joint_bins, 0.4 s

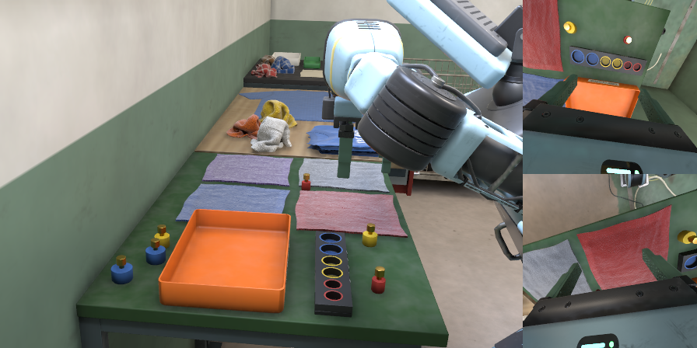R joints 96 66 -38 142 106 -115 76, 322 -288 133, 0 0 -100, 0 100 0, 110. L joints 148 24 -86 104 -63 98 -98, 427 67 238, 0 0 -100, 0 100 0, 110. Torso joints 337. Base. Camera 442 987 530, 14 -93 -33, -99 -16 2

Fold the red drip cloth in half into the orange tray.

129 127 128 128 129 127 130 255 128 129 128 129 128 128 128 255 128 154 83 128
